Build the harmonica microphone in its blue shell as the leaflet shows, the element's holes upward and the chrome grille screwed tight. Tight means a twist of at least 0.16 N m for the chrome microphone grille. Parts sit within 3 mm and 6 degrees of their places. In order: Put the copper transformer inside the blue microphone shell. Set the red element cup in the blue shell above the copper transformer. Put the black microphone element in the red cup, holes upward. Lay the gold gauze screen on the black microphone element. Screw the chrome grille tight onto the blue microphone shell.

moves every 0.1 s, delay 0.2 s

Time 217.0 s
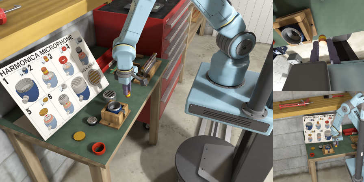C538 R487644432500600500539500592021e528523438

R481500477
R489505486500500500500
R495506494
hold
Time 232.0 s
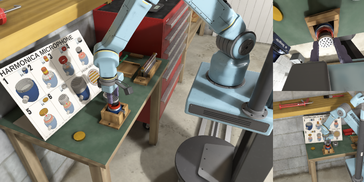C538 R475642415500600500539500592037e526528428

R500507500
R500507500
R500506500
R500505500
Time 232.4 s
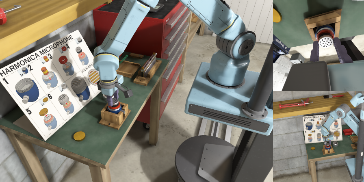C538 R475645415500600500539500592037e524530428

R500503500
hold
hold
R500501500500500500518
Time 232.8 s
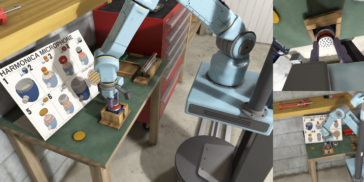C538 R475647415500600500539500592037e523532427

hold
hold
hold
R500497500
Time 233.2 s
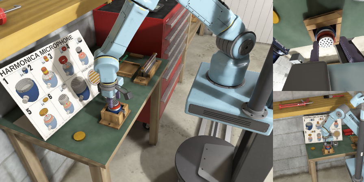C538 R475647415500600500539500592052e523532427

R499491499
R495487495
R489485489
R479490482
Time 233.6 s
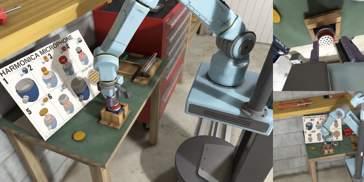C538 R474645415500600500539500592055e524531427

R469500474
R462509469
R461515468
R462519468
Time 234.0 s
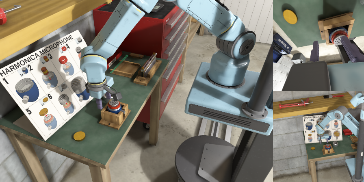C538 R464642405500600500539500592055e523535424

R464523470
R469524474
R476523480
R484521486
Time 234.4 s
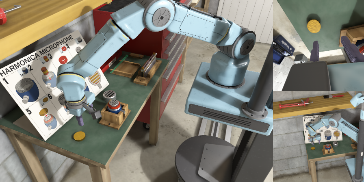C538 R448651392501600500539499592055e514553416

R491517493
R496510497
hold
R500501500
